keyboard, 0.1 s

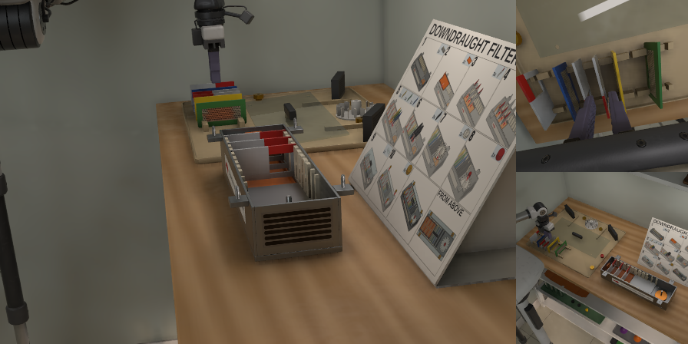R -119 334 1788, 0 100 1, 14 1 -99, 20. Base. Camera 1232, -2 30 95, 100 6 0

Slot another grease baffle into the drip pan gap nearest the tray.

> f7
